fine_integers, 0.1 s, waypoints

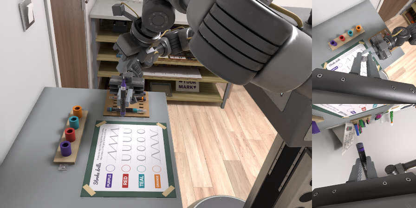R 552 -39 1023, 15 99 0, -99 15 0, 14. L 552 -34 1145, 33 -38 -86, -75 -66 0, 14. Base. Camera 573 623 1481, -15 -81 -57, -99 12 9
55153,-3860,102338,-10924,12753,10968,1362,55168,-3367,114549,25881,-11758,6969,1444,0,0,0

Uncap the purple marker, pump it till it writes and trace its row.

55139,-3702,102355,-11130,12573,10706,14,54985,-3089,115177,25897,-11806,7000,0,6,0,-6
